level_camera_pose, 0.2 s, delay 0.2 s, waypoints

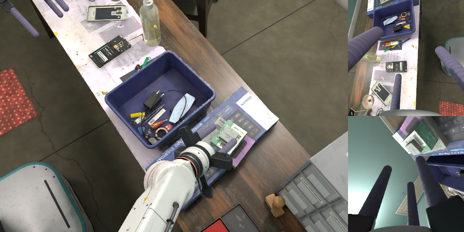R 105 821 321, 51 60 62, -38 80 -46, 57. L -350 747 660, 59 65 -48, -68 8 -73, 116. Camera 1014, -1 90 43, 100 1 0
R526705330551560562462580454057 L413687415559565452432508427116

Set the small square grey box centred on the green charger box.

R520700323551560561461580454057
